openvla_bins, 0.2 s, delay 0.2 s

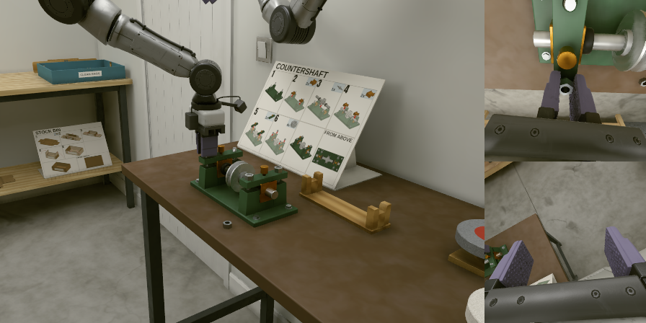R -108 -517 1356, -75 67 1, -27 -33 91, 94. L -85 -28 1038, -2 94 35, 46 31 -83, 16. Base. Camera 437, 2 -94 -34

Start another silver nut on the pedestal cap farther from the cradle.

128 128 128 128 128 128 255 128 128 128 128 128 128 84 128 128 128
